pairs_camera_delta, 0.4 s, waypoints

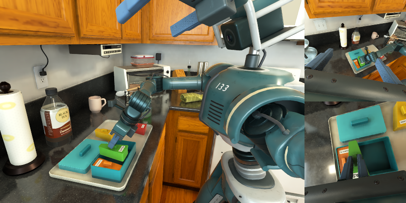R -150 158 642, -52 76 38, 21 -32 92, 12. L 4 -128 273, -68 17 71, 70 -11 70, 110. Base. Camera 1398, 2 -94 -33

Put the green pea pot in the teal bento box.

R: position x=-1 y=+10 z=+4 grip=-3
